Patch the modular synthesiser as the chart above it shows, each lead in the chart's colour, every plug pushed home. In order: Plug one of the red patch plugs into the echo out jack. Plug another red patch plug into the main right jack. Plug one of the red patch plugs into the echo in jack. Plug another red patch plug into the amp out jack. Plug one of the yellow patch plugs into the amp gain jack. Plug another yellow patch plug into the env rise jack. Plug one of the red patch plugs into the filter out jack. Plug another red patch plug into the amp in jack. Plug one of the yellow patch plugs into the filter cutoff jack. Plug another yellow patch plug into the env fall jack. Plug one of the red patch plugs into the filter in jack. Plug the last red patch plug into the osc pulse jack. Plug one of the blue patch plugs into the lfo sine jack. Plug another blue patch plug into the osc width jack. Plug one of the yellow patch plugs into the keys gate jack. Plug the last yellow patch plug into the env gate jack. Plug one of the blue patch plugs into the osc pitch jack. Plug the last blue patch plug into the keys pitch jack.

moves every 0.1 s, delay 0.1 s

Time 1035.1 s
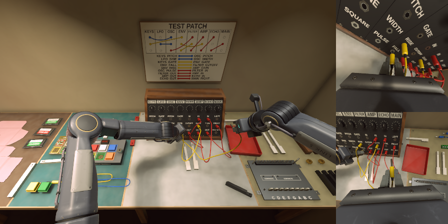C542 R577622358491585552598500518012e621566259 L522670389537577553574442533012e437590329 E500542

L498508516
L498504510
L498501505
L498499501
L498498500
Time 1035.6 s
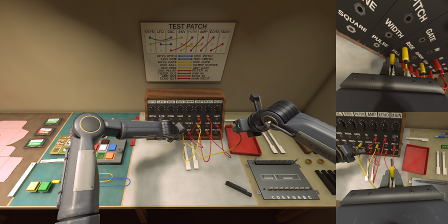C542 R577622358491585552598500518012e621566260 L522671392537577552574442533012e438592330 E500542

hold
hold
hold
L498498501501499500512
hold
hold
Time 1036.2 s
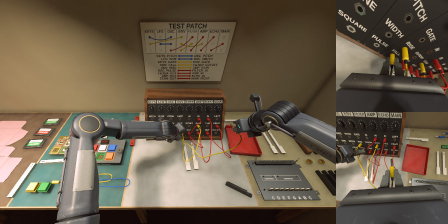C542 R577622358491585552598500518012e621566259 L522671391537577552574442534012e437591329 E500542

hold
hold
hold
R497500500 L499497498
R488503509498501500500 L494487490
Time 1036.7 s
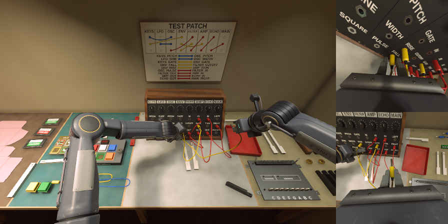C542 R577622358491585552598500518012e621566259 L521671392536577553574442534024e437591329 E500542

R477506519496503500500 L487474481500501500500
R467508527495504500500 L482464475500502500500
R461509532496504500500 L479459472499504499500
R458509535497505501500e481512560 L477458469498508500500
R458508535498506502500e479515557 L475461470497512503500
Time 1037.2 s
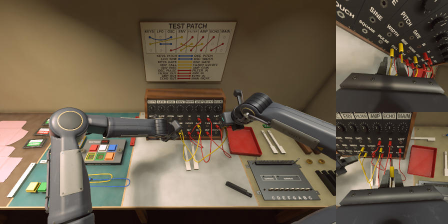C542 R565626369493588547599501513012e615566278 L515658383538576552575441532024e429579322 E500542

R458505534497507502500e473515555 L476468475498514508500
R459501533495507501500 L478477480499514511500
R459498534491506500500 L477482483500512514500
R461499530489504498500 L476485484502510516500e494488486
R467516514489501497500 L474486484505508517500e497483484
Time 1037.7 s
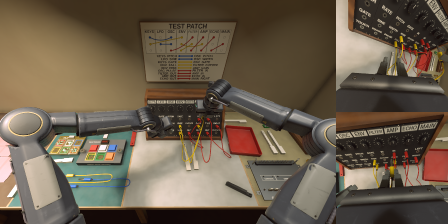C542 R544629387496592539600504501012e599573306 L503643371536583542587454515024e417569310 E500542

R478535497492499497500 L473488483506506517500e498481481
R491546484495499498500 L471488482507507517500
R498547481 L471489483507508516500
R501542490 L470490484507509515500
R500531502 L473492485506510513500
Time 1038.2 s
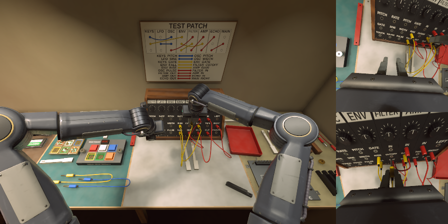C542 R534646387501596527600499500012e590581317 L489636362517586548598482499024e415558298 E500542

R500517506 L477494488505510511500
L482495490504509509500
L490497494502505505500
L497498497
hold
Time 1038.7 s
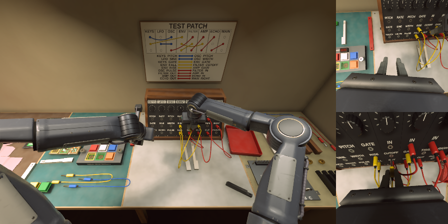C542 R534654388500596527600500500012e590585319 L478633357509584553599500483024e412552288 E500542

hold
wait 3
R501499499
hold
hold
hold
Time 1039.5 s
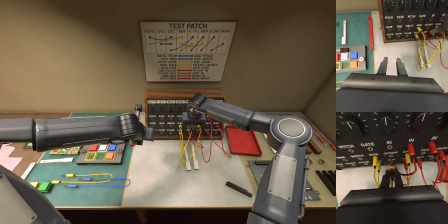C542 R535654388500596527600500500012e591585319 L478633357509585552599500483024e412552288 E500542

R500503503
R500506508501500501500
R500507511
R501505510
R500503505
hold
